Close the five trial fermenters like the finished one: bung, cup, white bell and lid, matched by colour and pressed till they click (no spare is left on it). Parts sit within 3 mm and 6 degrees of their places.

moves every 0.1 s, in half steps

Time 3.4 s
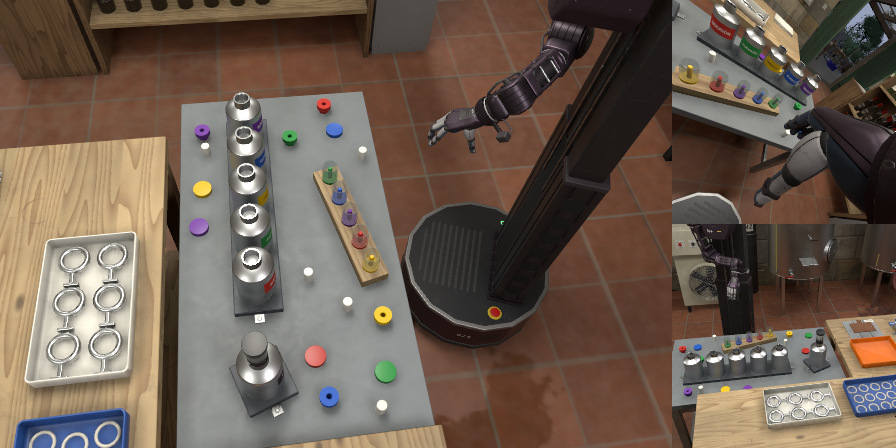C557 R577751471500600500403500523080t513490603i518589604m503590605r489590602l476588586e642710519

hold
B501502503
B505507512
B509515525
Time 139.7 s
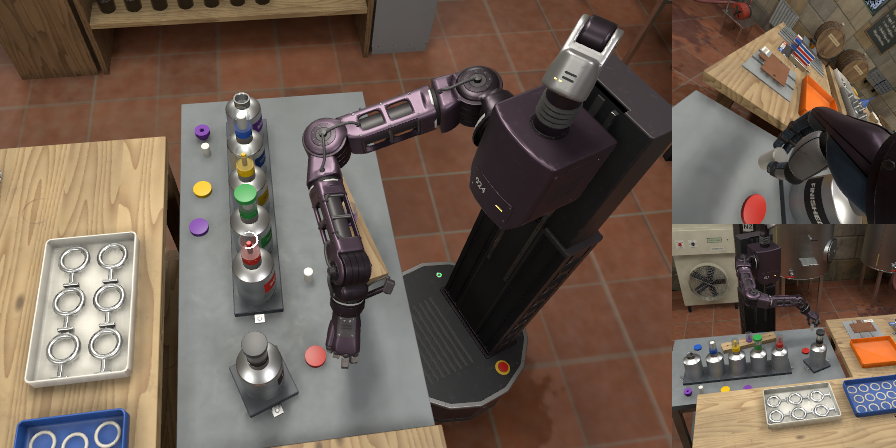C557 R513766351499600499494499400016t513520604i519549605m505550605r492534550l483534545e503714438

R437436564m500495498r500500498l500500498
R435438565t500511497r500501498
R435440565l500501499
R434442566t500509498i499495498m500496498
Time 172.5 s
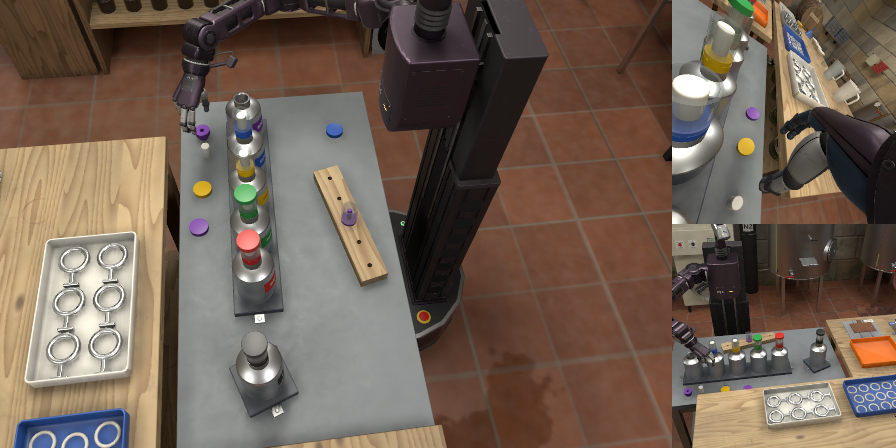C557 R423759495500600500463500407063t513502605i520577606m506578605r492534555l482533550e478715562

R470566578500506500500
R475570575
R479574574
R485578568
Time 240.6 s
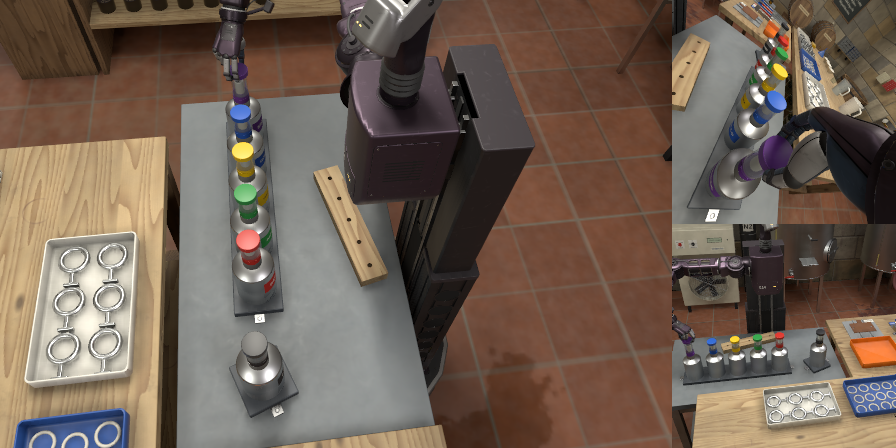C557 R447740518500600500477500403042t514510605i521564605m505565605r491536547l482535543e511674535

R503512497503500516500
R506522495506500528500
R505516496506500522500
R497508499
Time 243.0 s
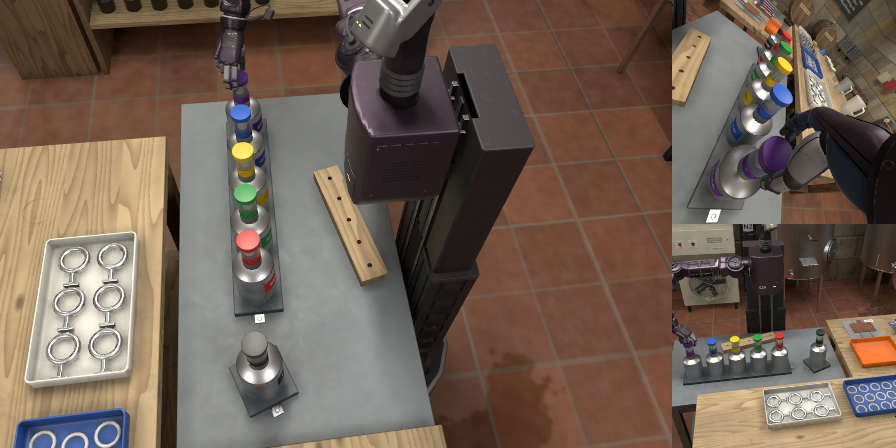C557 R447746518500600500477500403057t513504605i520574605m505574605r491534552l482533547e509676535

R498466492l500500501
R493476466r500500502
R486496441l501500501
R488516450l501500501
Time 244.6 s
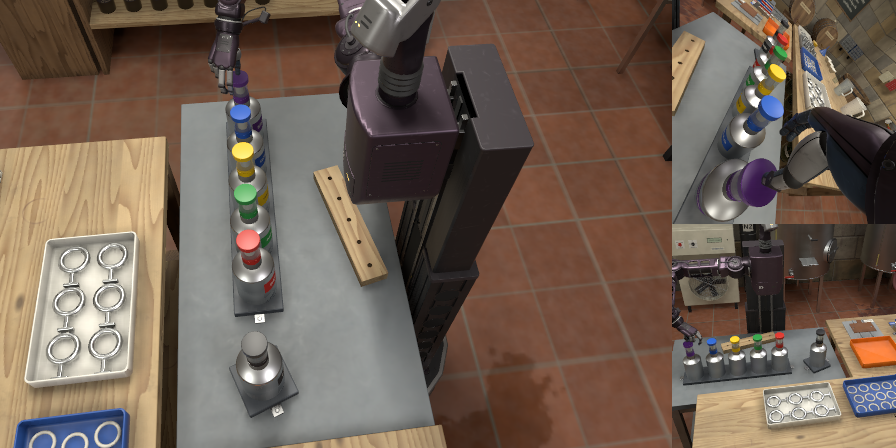C557 R446740511500600501477501403053t513508605i520574605m505574605r491534556l482532550e510675535

R555448501t500498500
R572456502
R573466506
R568474508
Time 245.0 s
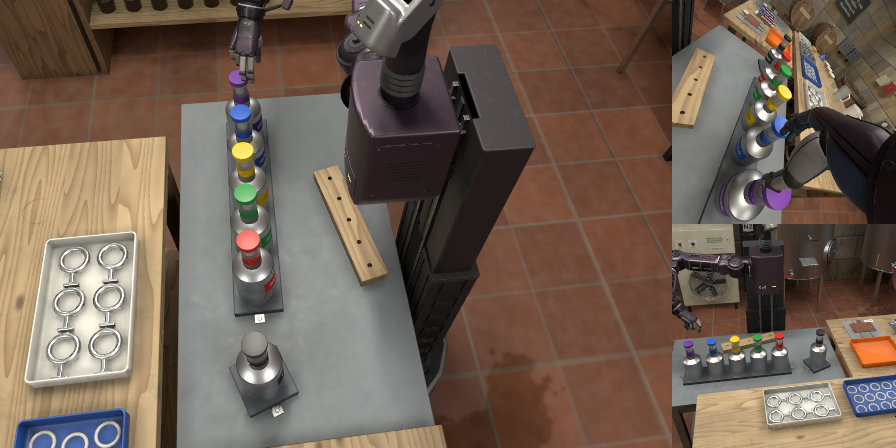C557 R460732512500600501477501403055t513506605i520574605m505574605r491534556l482532550e523669535

R554482506
R538492502
R522498501
R508500498
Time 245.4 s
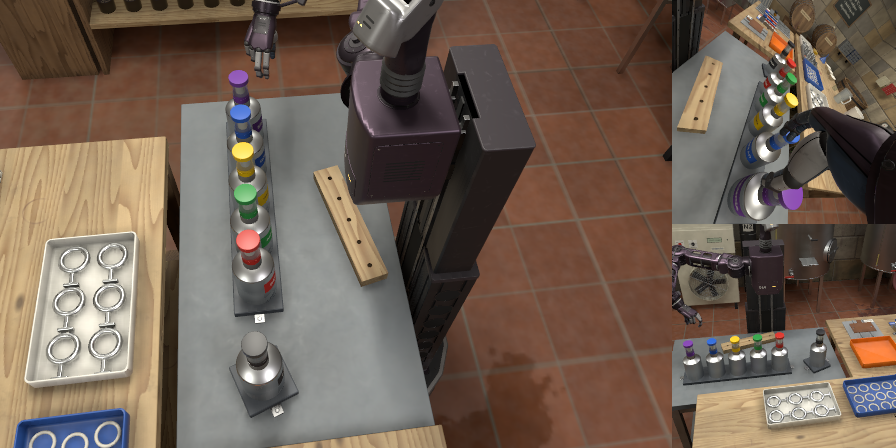C557 R467730513500600500477500403055t513506605i520574605m505574605r491534556l482532550e531665534

hold
hold
hold
hold
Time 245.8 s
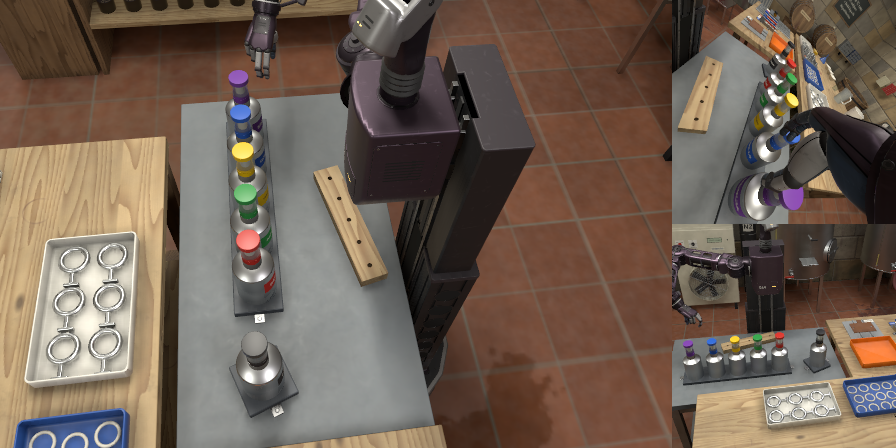C557 R467730513500600500477500403055t513506605i520574605m505574605r491534556l482532550e532665534

R499500498
hold
hold
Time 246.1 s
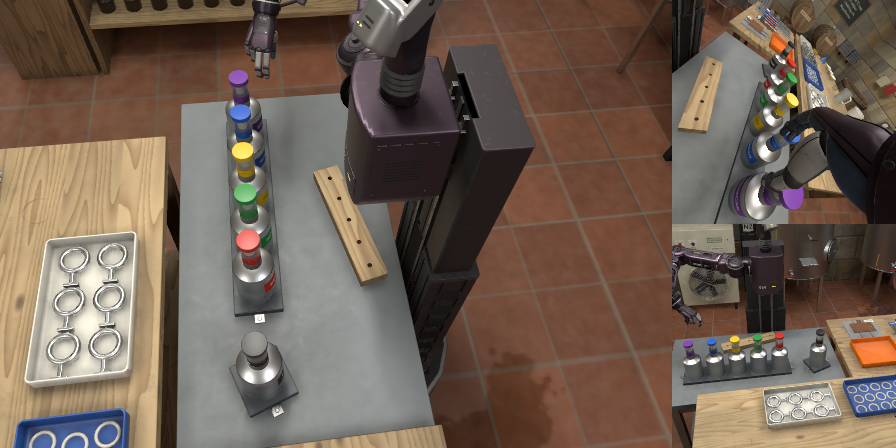C557 R467730513500600500477500403055t513506605i520574605m505574605r491534556l482532550e531665534

hold
hold
hold
hold
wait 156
done
